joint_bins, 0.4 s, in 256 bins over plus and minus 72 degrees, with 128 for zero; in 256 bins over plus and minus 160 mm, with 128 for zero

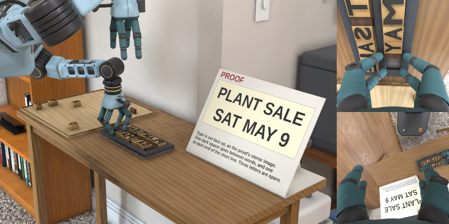R joints 134 75 -105 125 -64 106 143, 343 -280 425, 0 0 -100, 0 100 0, 112, tips 19 -66 131, 19 66 131, -19 66 131, -19 -66 131. L joints 15 26 -41 104 27 -98 65, 395 151 39, 2 4 -100, -93 -37 -4, 38, tips 18 27 131, 19 -27 132, -19 -20 130, -19 21 129. Torso joints 738. Base. Camera 47 -1586 736, 28 90 -34, 95 -30 0

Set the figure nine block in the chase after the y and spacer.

128 128 128 128 128 128 128 255 128 128 128 128 128 128 128 128 128 128 128 128 124 138 136 142 134 122 128 89 128 128 128 128 128 128 128 124 129 128 131 129 128 128 128 128
